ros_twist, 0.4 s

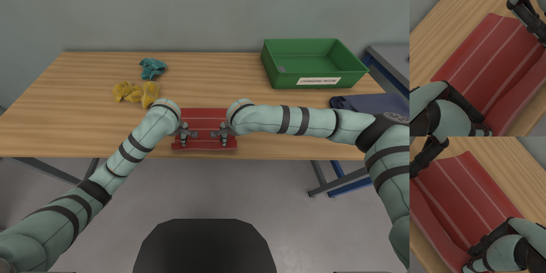R 446 -72 41, -27 2 -96, 96 12 -27, 0, tips 13 31 106, 21 42 106, 2 43 108. L 446 75 40, -28 -2 -96, -95 13 27, 0, tips 12 -31 106, 14 -43 106, 3 -43 106. Base. Head 0 48. Camera 147 0 535, 55 0 -84, 0 -100 0

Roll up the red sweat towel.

right_twist: {linear: {x: 0.032, y: 0.001, z: -0.007}, angular: {x: -0.02, y: 0.61, z: -0.01}}
right_gripper: {position: 0.000}
right_thumb: {thumb_x: 0.000, thumb_y: 0.000, thumb_z: 0.000}
right_index: {index_x: 0.000, index_y: 0.000, index_z: 0.000}
right_middle: {middle_x: 0.000, middle_y: 0.000, middle_z: 0.000}
left_twist: {linear: {x: 0.031, y: -0.002, z: -0.008}, angular: {x: 0.02, y: 0.61, z: -0.03}}
left_gripper: {position: 0.001}
left_thumb: {thumb_x: 0.000, thumb_y: 0.000, thumb_z: 0.000}
left_index: {index_x: 0.000, index_y: 0.000, index_z: 0.000}
left_middle: {middle_x: 0.000, middle_y: 0.000, middle_z: 0.000}
cmd_vel: {linear: {x: 0.000, y: 0.000}, angular: {z: 0.000}}
head: {pan: 0.00, tilt: 0.00}
